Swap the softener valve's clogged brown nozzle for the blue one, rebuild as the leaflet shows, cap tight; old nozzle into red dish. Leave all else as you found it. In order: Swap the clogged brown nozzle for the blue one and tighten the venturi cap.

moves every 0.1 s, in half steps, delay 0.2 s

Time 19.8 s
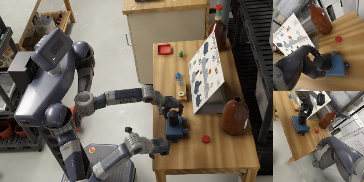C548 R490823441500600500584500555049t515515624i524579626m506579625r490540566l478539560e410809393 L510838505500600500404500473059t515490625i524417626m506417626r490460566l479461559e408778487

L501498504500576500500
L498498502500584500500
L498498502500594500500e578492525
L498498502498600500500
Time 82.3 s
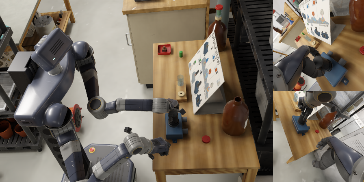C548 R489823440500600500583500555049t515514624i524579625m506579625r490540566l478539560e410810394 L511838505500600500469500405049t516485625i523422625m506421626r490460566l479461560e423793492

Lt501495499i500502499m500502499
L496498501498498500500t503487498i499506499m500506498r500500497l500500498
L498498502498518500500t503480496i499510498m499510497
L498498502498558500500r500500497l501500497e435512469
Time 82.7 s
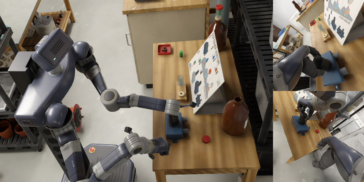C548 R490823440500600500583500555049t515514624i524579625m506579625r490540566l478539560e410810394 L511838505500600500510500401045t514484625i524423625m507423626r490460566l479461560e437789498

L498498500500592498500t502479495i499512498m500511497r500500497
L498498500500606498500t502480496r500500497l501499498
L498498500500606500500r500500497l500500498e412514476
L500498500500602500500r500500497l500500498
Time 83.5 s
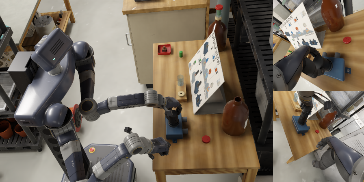C548 R489823440500600500583500555049t515514624i524579625m506579625r490540566l478539560e410810394 L511838505499600499414499449042t515482624i524425625m506425625r490460559l479460554e409792488

L498498500500578498500r499499499l500499498
L498498500500580500500
L498498500500586500500
L498498500500594500500r500499499e578488521
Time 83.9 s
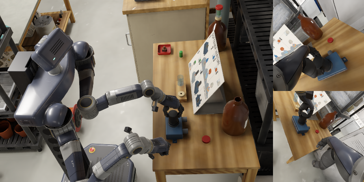C548 R489823440500600500583500555049t515514624i524579625m506579625r490540566l478539560e410810394 L511838505500600500400500506042t515482624i524425625m506425625r490459557l478459552e411786488

L498498500500602500500
L498498500500606500500e597494540
L496498501500608500500
L496498501498608500500e591504555
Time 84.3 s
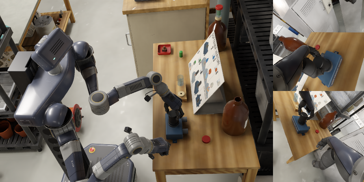C548 R489823440500600500583500555049t515514624i524579625m506579625r490540566l478539560e409810394 L511838505500600501434500575042t515482624i524425625m506426625r490458556l478458551e431784494

L496498503498608500500
L496498503500606500500e576506562
L496498503500606502500
L496498503500606502500
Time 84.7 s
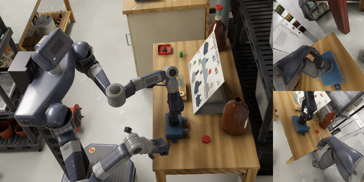C548 R489823440500600500583500555049t515514624i524579625m506579625r490540566l478539560e409810394 L511838505501600500500500600042t515483624i524425625m506426625r490458556l478458551e445785503

L496500503500586500500t501488498i499506499m500505499
L496498503498544500500t500499500i500501500m500501500
L496498503498512500500t500501500i500499500m500499500
Lt500502500i500498500m500497500
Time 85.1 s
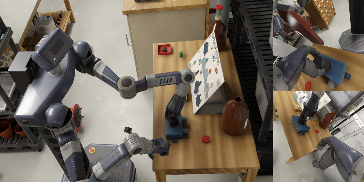C548 R490823440500600500583500555049t515514624i524579625m506579625r490540566l478539560e409810394 L511838505500600500568500573043t516483624i524425625m506426625r490458556l478458551e457787515

Lt500503500i500496500m500496500
Lt500506500i500493500m500492500r500501502l500501501
Lr500500504l500501503
Lt500503500r500501503l500501503
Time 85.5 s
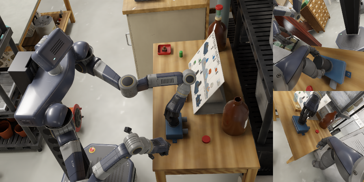C548 R489823440500600500583500555049t515514624i524579625m506579625r490540566l478539560e409810394 L511838505500600500572500570048t515486625i524423625m506423626r490458556l478458551e458787516

Lm500499500r500501506l501501505
L498500502500480500500t500499500e493494491
L498498502500438500500r500500504l500500503
L498498500500406500500r500500502l500500502
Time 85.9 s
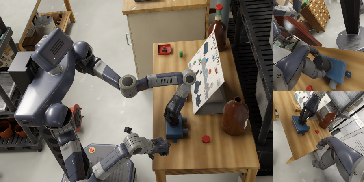C548 R489823440500600500583500555049t515514624i524579625m506579625r490540566l478539560e410810394 L511838505500600500572500570059t515491625i524417625m506416626r490459561l478460555e458787516

L496498501500394500500r500500502l500500502e443490440
L496498503500394500500
L498498502500394500500
L498498502502394500500l501501501e417494443
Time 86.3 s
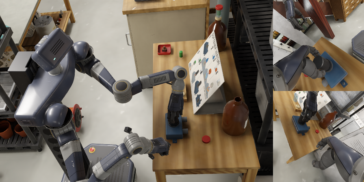C548 R489823440500600500583500555049t515514624i524579625m506579625r490540566l478539560e410810394 L511838505500600499508501600058t515490625i524417625m506416626r490460565l478460559e445784503

L498498502502394500500
L498498502500394498500e407498455
L498500502502396498500
L498498502502402500500e415494472
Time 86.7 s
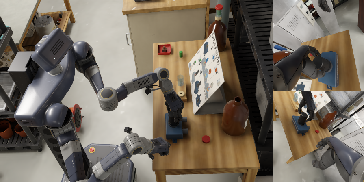C548 R489823440500600500583500555049t515514624i524579625m506579625r490540566l478539560e410810394 L511838505499600500442500581058t515490625i524417625m506416626r490460566l479461560e431784494

L500498502502412500500e433492482
L500496500500420498500
L500498500502424498500
L500500500502424500500
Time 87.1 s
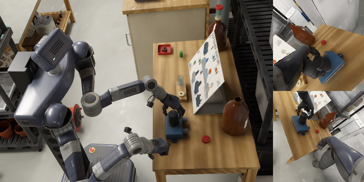C548 R489823440500600500583500555049t515514624i524579625m506579625r490540566l478539560e410810394 L510838505499600499402500521058t515490625i524417625m506416626r490460566l479461560e414783488

L500498500500424500500
L500498500500418500500
L500498502500412500500e537556517
L501500504500404500500t500495500i500505500m500505500
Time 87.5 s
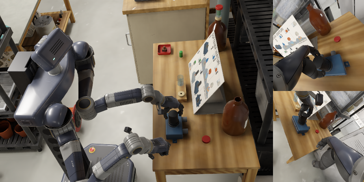C548 R489823440500600500583500555049t515514624i524579625m506579625r490540566l478539560e410810394 L511838505500600500406500465058t515490625i524417625m506416626r490460566l479461560e408789488

L498502502498398500500
L498500502498394500500i500505500m500506500
L498500502498392502500t500496500i500505500m500506500e615456538
L499498504498412502500t500496500i499500500m500506500
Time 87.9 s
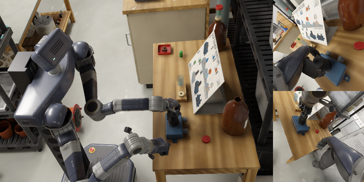C548 R489823440500600500583500555049t515514624i524579625m506579625r490540566l478539560e410810394 L511838505501600500452500413051t515486625i524420625m506420626r490460566l479461560e419796491

L499496504498454500500t500496500i500499500m500501500
Lt500497500i500502500m500503499
Lt501489498i500507499m500506498r500500498l500499498
L498498500498520502500t502482497i499510499m500510497r500500497l500500497
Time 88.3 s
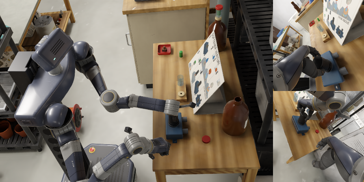C548 R490823440500600500583500555049t515514624i524579625m506579625r490540566l478539560e410810394 L511838505501600500510500400046t515484625i523422625m506424626r490460566l479461560e436790498

L498500500500562502500t501480496i499510499m499511497r500500497
L498498500500596500500t501479496i499511499m499512497r500500497l501500497e401534462
L496498501500608498500m500512497r500500497
L496498501500606498500i499511498r500500497l501499498e412516476
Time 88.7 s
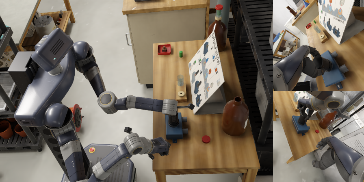C548 R490823440500600500583500555049t515514624i524579625m506579625r490540566l478539560e410810394 L511838505500600500490500401043t516482625i524425625m506425625r490460563l479461557e431792495

L498498500500600500500r500500497l500500498
L498498500500594500500
L498498500500590498500r500499497l500500498
L498498500500586498500
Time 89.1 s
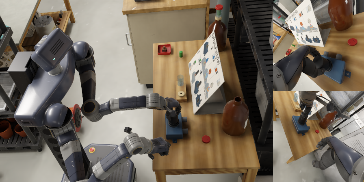C548 R489823440500600500583500555049t515514624i524579625m506579625r490540566l478539560e410810394 L511838505499600499423499436042t516482625i524425626m506425626r490460560l479460554e412796489

L498498500500584498500
L498498502500582500500t499480495r499499499l500499499
L498498502500584500500
L498498502498592500500
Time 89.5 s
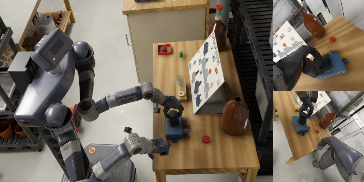C548 R489823440500600500583500555049t515514624i524579625m506579625r490540566l478539560e410810394 L511838505500600500400500504042t516482625i524425626m506425626r490459557l479460552e411791488

L498498502498602500500i499510498r500499499l500499499
L498498502498608500500e598494536
L498498502500608500500
L498498502498608500500e595498553
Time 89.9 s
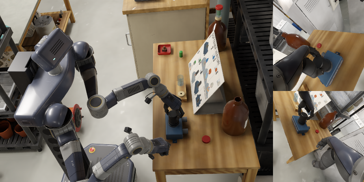C548 R489823440500600500583500555049t515514624i524579625m506579625r490540566l478539560e410810394 L511838505500600500420500560042t515482624i524426625m506425626r490458557l478459551e423790491

L498498502498608502500
L498498502500608502500e582500563
L498498502500608500500
L498498502498608500500
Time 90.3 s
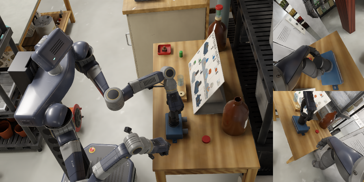C548 R489823440500600500583500555049t515514624i524579625m506579625r490540566l478539560e410810394 L511838505501600500489500599042t515483624i524426625m506426626r490458556l478459551e442790502

L497500505500604502500t500483497i499507499m500508498r500499500e562478564
L499498504500568502500t500493499i500503499m500503499
L498498502500526500500t500501500i500499500m500499500r500501500
Lt499502500i500498500m500498500r500501500
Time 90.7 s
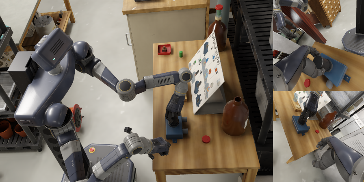C548 R489823440500600500583500555049t515514624i524579625m506579625r490540566l478539560e409810394 L511838505500600500568500573043t516483624i524426625m506425626r490457556l478459551e458787516

L496498503500496500500t499503500i500497500m500497500
L498498502500460500500t499504500i500496500m500496500e487492480
L498498502500418500500t499506500i500494500m500493500r500502502l501502502
L496498503500396500500t499504500m500495500r500501506l501502505
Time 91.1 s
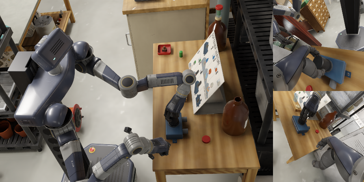C548 R489823440500600500583500555049t515514624i524579625m506579625r490540566l478539560e409810394 L511838505500600500571500570048t516485624i524423625m506423626r490458556l478459551e458787516

L496500503500392500500r500500505l501502505e439494440
L498500502500394500500r500500504
L498498502500394500500l500500502e425492444
L498498502500394500500t500499500r500500502l500500502
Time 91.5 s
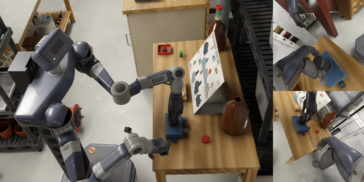C548 R489823440500600500583500555049t515514624i524579625m506579625r490540566l478539560e409810394 L511838505500600500508500600058t515490625i524418625m506417626r490459561l479461555e447786504

L498498502500394498500r500500502e408498451
L498500502502394498500r500500502l500500502
L498498502502394500500r500500502e406502467
L498496500502404500500e422490477
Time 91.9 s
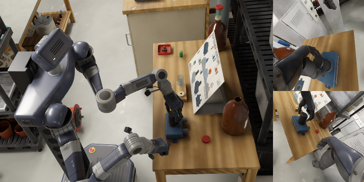C548 R489823440500600500583500555049t515514624i524579625m506579625r490540566l478539560e410810394 L511838505500600499427500568058t515490625i524417625m506417626r490459564l479461558e423785491

L500498500502418498500
L500498500502424498500
L500498500500424500500
L500498500500424500500e490526501
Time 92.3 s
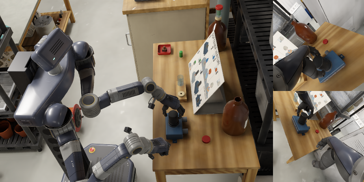C548 R489823440500600500583500555049t515514624i524579625m506579625r490540566l478539560e410810394 L510838505500600500400500506058t515490625i524417625m506417626r490459565l478461559e410786487

L500498500502420500500
L500498500500414500500
L500500502500408500500t500496500i499505500m500505500
L501500504500400500500t500495500
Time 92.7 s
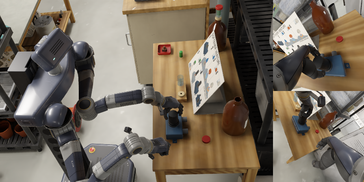C548 R489823440500600500583500555049t515514624i524579625m506579625r490540566l478539560e410810394 L511838505500600500410500456058t515490625i524417625m506417626r490459565l478461559e408790488

L499500504500394500500i500505500m500506500
L498500502498392500500t500496500i500505500m500506500
L498500502498400500500t500496500i500505500m500506500e612462544
L498498502498438500500t500496500i500499500m500501499
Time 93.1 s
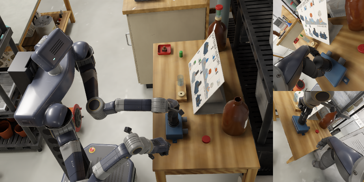C548 R489823440500600500583500555049t515514624i524579625m506579625r490540566l478539560e410810394 L511838505500600500463500407049t515486625i524422625m506422626r490459565l478461559e422794492

L496496503498478500500i500502500m500502499
Lt502489498i499505499m500506498r500500498l500500499
Lt503482496i499510498m500510497r500500497l501500497
Lt502480496i499510498m499511497
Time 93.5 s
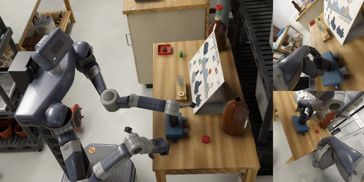C548 R490823440500600500583500555049t515514624i524579625m506579625r490540566l478539560e410810394 L511838505501600500510500400046t514484625i524423625m506423626r490459565l478461559e436789497

Lt502480496i499511498m499511497r500500497l501499497
Lr500500497
L498496502l500499498
Lr500500497l500500498
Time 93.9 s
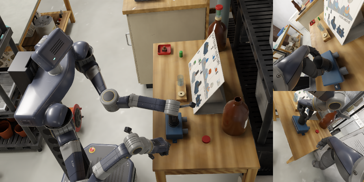C548 R489823440500600500583500555049t515514624i524579625m506579625r490540566l478539560e410810394 L511838505500600500510500400042t515482624i524425625m506426625r490459562l479461556e436789497

hold
Lm500510498r500499497l500499498
hold
L498496502500524500500t503470492i498516497m500515496
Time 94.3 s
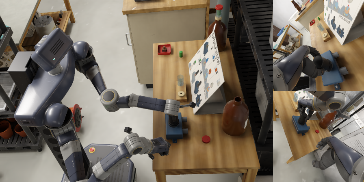C548 R489823440500600500583500555049t515514624i524579625m506579625r490540566l478539560e410810394 L511838505500600500510500400042t515482624i524425625m506426625r490459559l479460553e436789497

L498498502500566500500t504464489i498519496m500518494r499499499l500499499e431522468
L498498502500596500500t504462488i498520496m500519494
L498498502500606500500r499499499e401526470
L498498500500606498500r500499499
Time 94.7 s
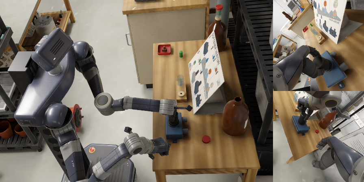C548 R489823440500600500583500555049t515514624i524579625m506579625r490540566l478539560e410810394 L511838505500600499478499402041t515482624i524426625m506426625r490458557l478459552e429791494

L498498500500600498500e433496483
L498498500500594498500
L498498500500586500500
L498498500500580500500
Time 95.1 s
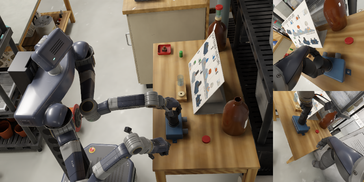C548 R489823440500600500583500555049t515514624i524579625m506579625r490540566l478539560e410810394 L511838506500600500417500445041t515482624i524426626m506426626r490457556l478458551e411794489

L498498500500578498500
L496498501500578498500
L496498501500580500500
L498498500500588502500
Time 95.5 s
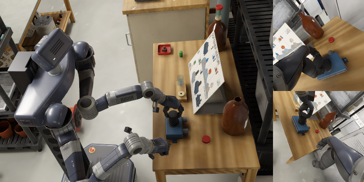C548 R489823440500600500583500555049t515514624i524579625m506579625r490540566l478539560e410810394 L511838506501600500400500509041t515482624i524425626m506426626r490457556l478458551e411786488

L496498501498596502500
L496498503498602500500e596494535
L496498503500606500500
L496498501500608500500e599500552
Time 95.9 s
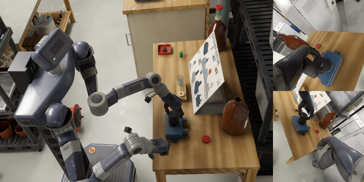C548 R490823440500600500583500555049t515514624i524579625m506579625r490540566l478539560e410810394 L511838505500600500423500564041t515482624i524425626m506426626r490457556l478458551e422785490

L496498503500608500500
L496498503500608500500e579506559
L496498503500608502500
L496498503500606502500
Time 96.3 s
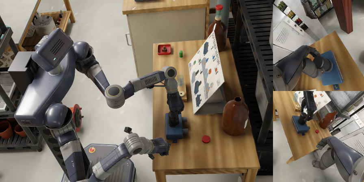C548 R489823440500600500583500555049t515514624i524579625m506579625r490540566l478539560e410810394 L511838505501600500493500600041t515482625i524426626m506426626r490457556l478458551e442786500

L496498503500606500500t503464489i498519495m499517494e560502566
L495498505500578500500t501482496i499509498m500509497
L497498505500536500500t500501500i500499500m501500500
Lt501502500i500498500m501499500
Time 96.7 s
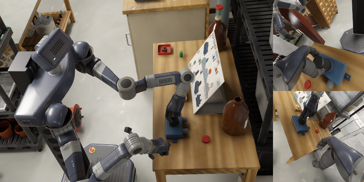C548 R489823440500600500583500555049t515514624i524579625m506579625r490540566l478539560e409810394 L511838505500600500566500575041t515482625i524426626m506426626r490457556l478458551e456787514

Lt501502500i500497500m500498500
Lt501503500i500497500m500497500
Lt501508500i500493500m500492500r500501502l500501502
L498500500500470500500t500506500m500491499r500501504l501502503
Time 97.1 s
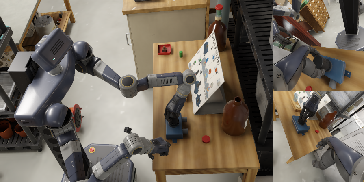C548 R489823440500600500583500555049t515514624i524579625m506579625r490540566l478539560e409810394 L511838506500600500572500569048t515485625i524422626m506422626r490457556l478458551e458787517

L498500500500428500500t500503500m500495499r500503505l501502505e466496459
L496498501500402498500i500499500m500500499r500501506l500501504
L496496501500394498500t500499500m500502500
L498498500500392500500r500500504l500500502e433494441
